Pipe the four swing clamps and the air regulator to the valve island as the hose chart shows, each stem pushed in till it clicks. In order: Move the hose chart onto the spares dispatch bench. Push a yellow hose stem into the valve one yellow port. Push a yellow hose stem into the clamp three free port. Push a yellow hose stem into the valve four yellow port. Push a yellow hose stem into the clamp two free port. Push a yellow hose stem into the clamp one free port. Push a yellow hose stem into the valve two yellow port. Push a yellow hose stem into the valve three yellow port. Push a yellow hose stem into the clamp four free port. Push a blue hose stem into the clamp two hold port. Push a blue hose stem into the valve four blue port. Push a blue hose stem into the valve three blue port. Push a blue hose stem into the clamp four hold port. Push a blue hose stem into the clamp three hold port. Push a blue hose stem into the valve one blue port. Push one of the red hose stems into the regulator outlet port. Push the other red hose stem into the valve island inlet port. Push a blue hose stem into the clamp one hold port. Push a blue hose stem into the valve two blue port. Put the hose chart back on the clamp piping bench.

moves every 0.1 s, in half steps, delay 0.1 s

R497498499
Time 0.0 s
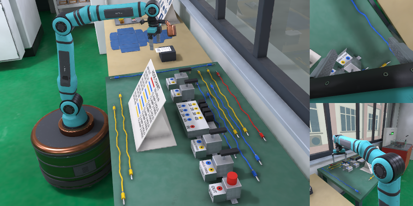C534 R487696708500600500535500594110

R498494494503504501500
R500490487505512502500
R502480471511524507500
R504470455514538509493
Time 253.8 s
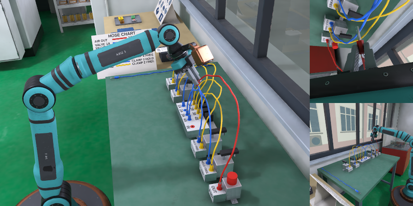C534 R531665532552583480559483579013

R434620535464464465500
R454630545470462465500
R478636553474462467500
R501636559478464469500
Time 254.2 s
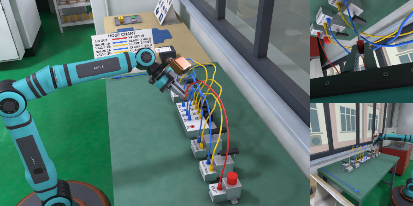C534 R519684537572565476538492592013

R523632561483468473500
R540624560487472478500
R549610553491478484500
R550594542495484489500
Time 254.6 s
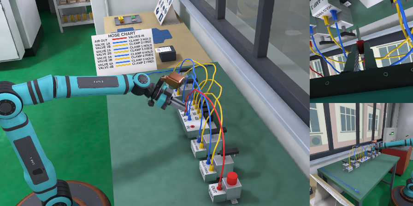C534 R522707546586549484519498598013

R539574528497490493500
R524550516
R511532506
hold
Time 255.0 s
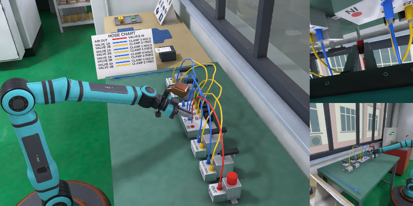C534 R529721552589544489512500599013

hold
hold
hold
R498504501
R498512501
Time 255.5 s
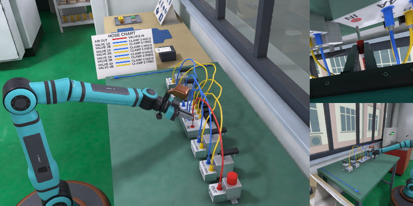C534 R530723553589544489512500599013

R498520501
R498522501
R496516500
hold
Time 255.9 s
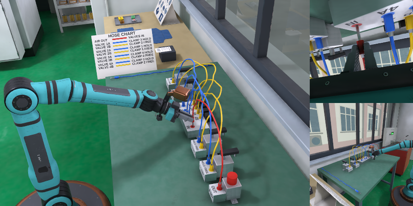C534 R530726553589544489512500599013

hold
hold
hold
R499510498
R499526498
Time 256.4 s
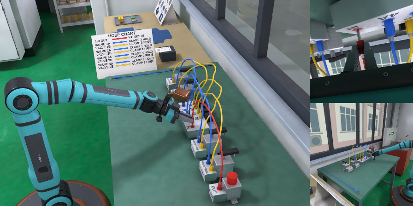C534 R530728553589544489512500599013

R499538498
R499542498
R499546498500500500500
R499552498
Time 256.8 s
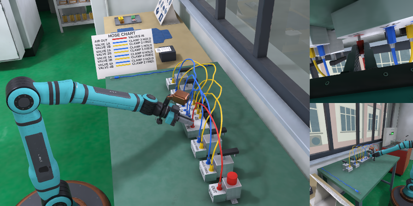C534 R530731553590543490512500599013

R499542498
R500536500
R500522500
R499508498
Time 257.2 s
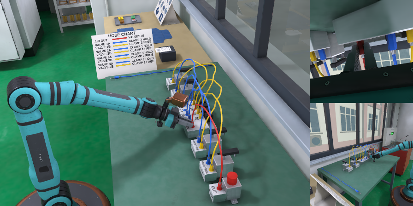C534 R530734553591539490511500599013

R499500498
R499492498
hold
hold
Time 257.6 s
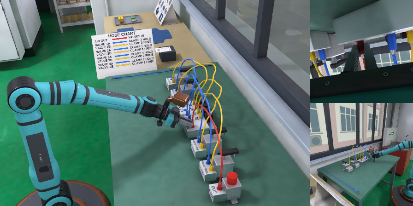C534 R530734553590543490512500599013

hold
hold
R497496499
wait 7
R497496499500500500510
hold
hold
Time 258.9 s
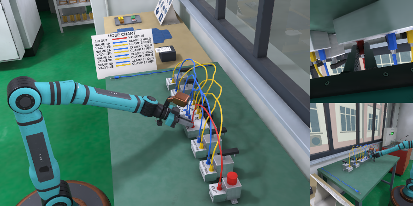C534 R530733553589544490512500599023

hold
R496496500
R483488501
R466478501501502502500
R441464503504510505500
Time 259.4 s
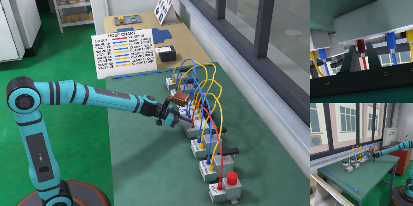C534 R529733553589544489512500599023

R422456505506520510503
R412456503511536519500
R411458500515546528505
R421462497521556539500
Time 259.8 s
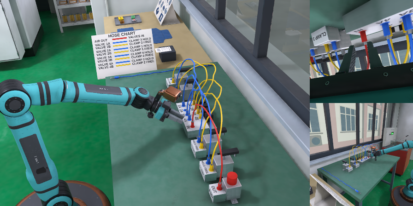C534 R516726554584550480525497597031

R432464493525560544504
R441466491527562547500
R448466489530562548500
R455464489530558547500
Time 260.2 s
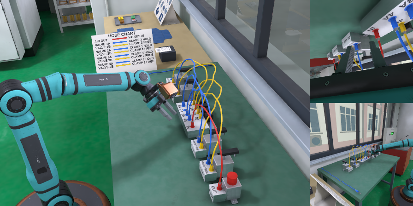C534 R506720553559572464557494582035

R464466490527552542500
R474472491522542531500
R483480493516530523500
R490488494
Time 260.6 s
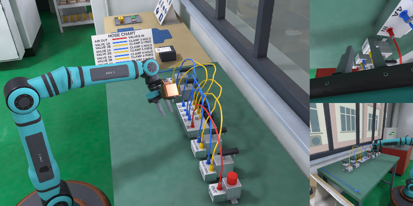C534 R500715551531588463579498562035

R494492494503508506500
hold
hold
R498498499
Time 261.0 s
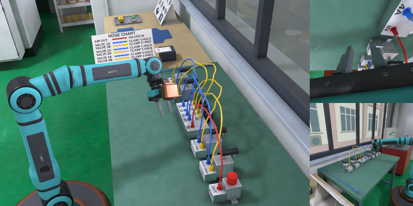C534 R499714551525590464582500557035

hold
hold
hold
R498500499
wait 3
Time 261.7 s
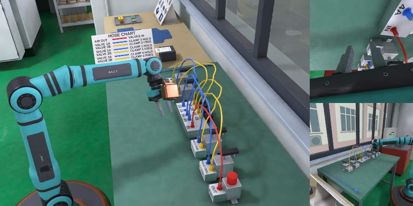C534 R499715551525590464582500557035

hold
B499502500
B497506500
B493512500
B489518500
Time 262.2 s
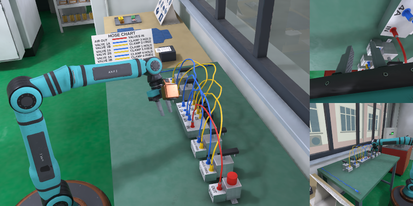C534 R499715552525590464582500557035

B486524500
B483530500
B480535500
B477540500
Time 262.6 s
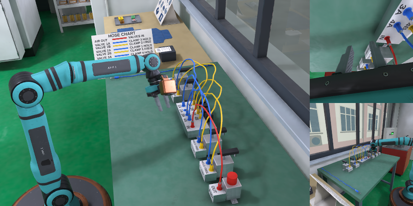C534 R497715563525590464582500557035

B474544500
B472549500
B470552500
B468556499
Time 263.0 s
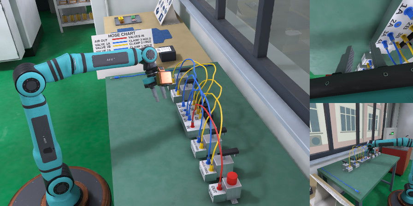C534 R493715584525590464582500557035

B466558499
B465561500
B464562500
B464563500
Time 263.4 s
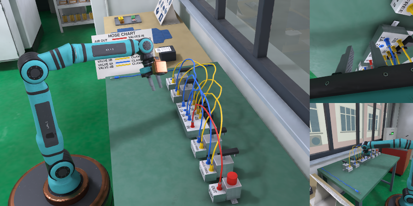C534 R488715612525590464582500557035

B464563500
B464564500
B464563500
B464562500
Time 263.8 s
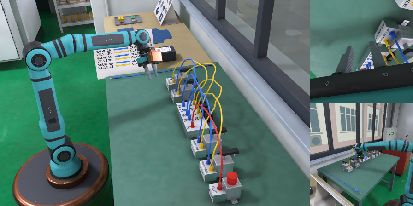C534 R483715643525590464582500557035

B465559500
R496496498 B467557500
B469554500
B471551500
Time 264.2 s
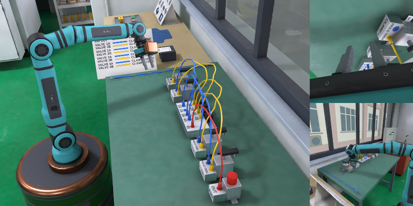C534 R477715673525590464582500557035

B473547500
B476542500
B479537499
B481532499
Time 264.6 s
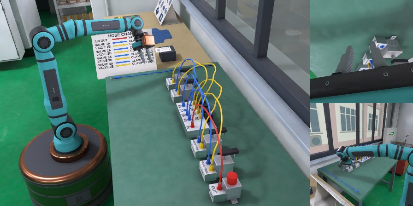C534 R473715698525590464582500557035

B484527500
B488521500
B492515500
B495509500
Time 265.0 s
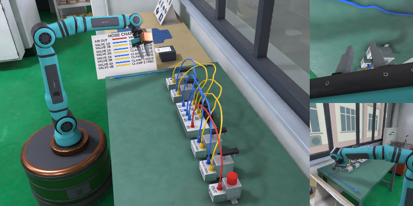C534 R471715710525590464582500557035

hold
hold
hold
hold
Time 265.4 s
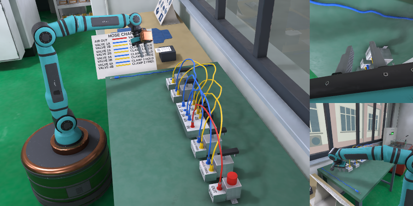C534 R471715712525590464582500557035

R500498500
R511498501503506499500
R525498504506512501500
R553498511515524501500
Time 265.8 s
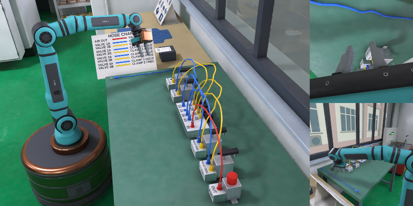C534 R471715712525590464583500556035

R579498516521536501500
R605498520529546500500
R623500526532554500500
R633500525535558496500
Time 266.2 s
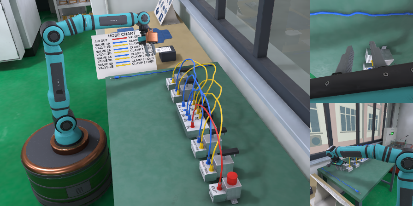C534 R483715715518594470591495540035

R636500527536558496500
R636500526535558494500
R636500525537558493500
R638500527536558492500
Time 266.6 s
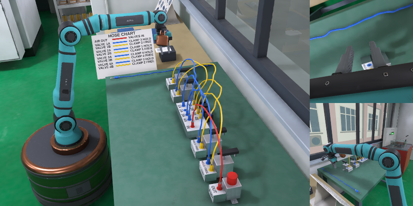C534 R506715719512598485599489505035

R638500524537558491500
R637500526537558490500
R637500524537558490500
R635504525536558489500
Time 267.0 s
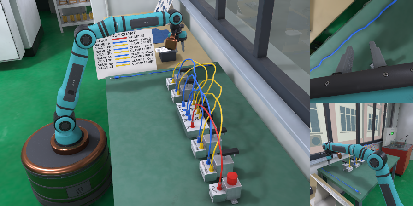C534 R530716724514599501594487469035

R636510523535558486500
R634520524535556485500
R630530524533556485500
R620546522531552486500
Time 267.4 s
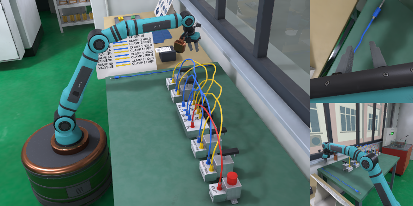C534 R553718728523596515577491437035

R606558517527546486500
R580566513520536487500
R555564509514526491500
R530554505508516494500
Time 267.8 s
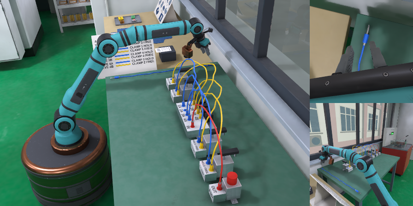C534 R572727731536591522556498417035

R513538503
R503522500
hold
hold
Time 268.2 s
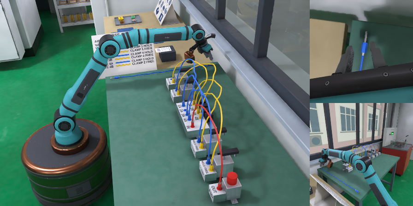C534 R577735732539589523550500413035

hold
R496502499
R496510499
R497522498500498500500
R495534496
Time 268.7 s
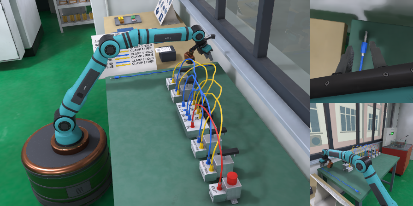C534 R576737732540589523550500413035

R495540496
R497542498
R497534498
R498524499
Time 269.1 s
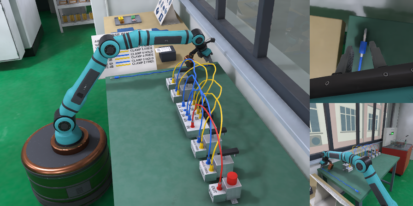C534 R576743732539589523551500414035

hold
R496504499
hold
R498496499500500500465
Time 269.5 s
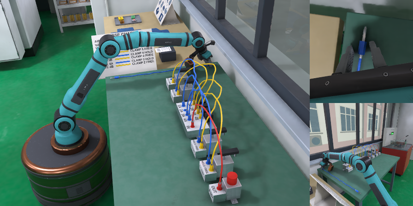C534 R576747732539589523551500414035

R498496499
hold
hold
hold
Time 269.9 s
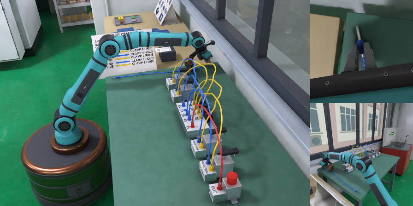C534 R576747732539589523551500414012

hold
R497486500
R497470498498498499500
R492440494496490499500
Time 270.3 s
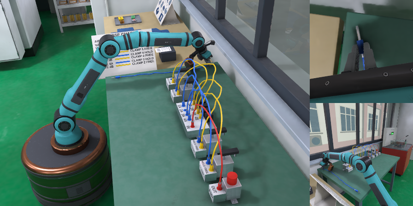C534 R576747732539589523550500414011

R487414487491480495500
R479396478485466493500
R471390469480454490500
R464396460473442488500
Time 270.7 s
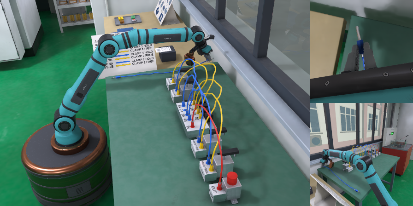C534 R574733730538590523562493421011

R459408454470436484500
R454424449467432483500
R450434446466432479500
R448442443465430479500
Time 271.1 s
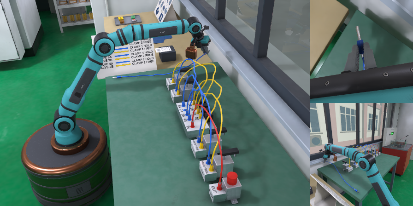C534 R569719723538590521582478447011

R446448439464432477500
R445456436463432476500
R442460436464434473500
R439464434465434471500
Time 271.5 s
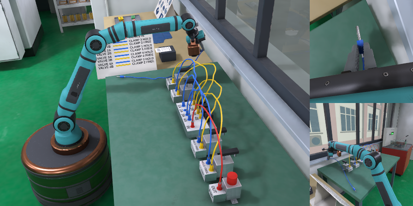C534 R560711713542589519591460490011

R436466436464436469500
R433470433463436469500
R432472434463438468500
R429474436464440466500
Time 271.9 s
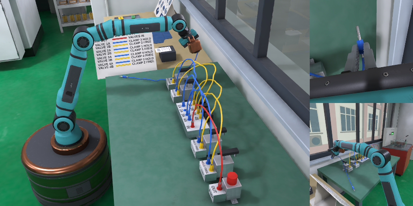C534 R550706702549585518578447533011

R427476437465442464500
R425478440465444463500
R424482444464446463500
R427486447465448462500
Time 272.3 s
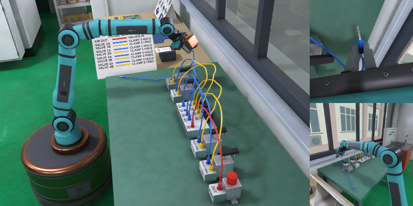C534 R538702692559578520549445567011

R429492451463450460500
R432498452464454459500
R434506459463458460500
R438514461464462460500
